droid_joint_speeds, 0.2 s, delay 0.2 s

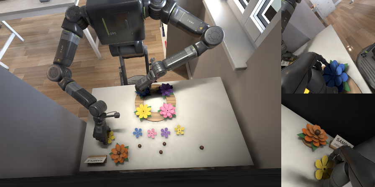R joints 64 27 -84 77 -149 63 -106, 592 -140 25, 0 0 -100, 98 -17 0, 38, tips 15 10 124, 15 82 126, 6 44 69, -10 41 61, -22 40 55. L joints 68 54 -101 124 67 -37 -11, 294 96 55, 0 0 -100, -12 99 0, 45, tips 15 -6 124, 15 -89 125, 6 -43 73, -9 -40 64, -22 -40 58. Torso joints 311. Base. Camera 786 154 868, -49 -8 -87, 4 99 -12

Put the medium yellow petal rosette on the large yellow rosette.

[0.19, 0.08, 0.04, 0.38, 0.19, 0.19, -0.17, 0.76, 0.000, 0.000, 0.000, 0.000, 0.000, 0.000, 0.000, 0.000, 0.000, 0.000, 0.000, 0.000, 0.000, 0.000, 0.000, 0.17, 0.20, 0.02, -0.29, 0.09, 0.09, 0.26, 0.53, 0.000, 0.000, 0.000, 0.000, 0.000, 0.000, 0.000, 0.000, 0.000, 0.000, 0.000, 0.000, -0.001, 0.005, 0.003, 0.000, 0.000, 0.000, 0.00]
